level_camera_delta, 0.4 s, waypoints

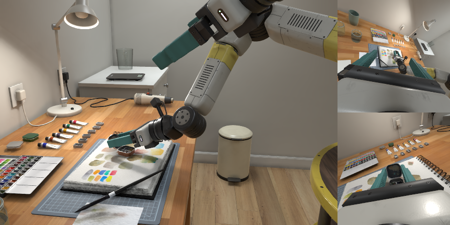R -163 381 906, -84 37 39, 42 0 91, 47. L 20 45 529, -58 50 64, 50 -40 77, 110. Camera 445, 0 30 95, 100 0 0

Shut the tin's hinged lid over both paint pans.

R502500500504500508513 L500500500
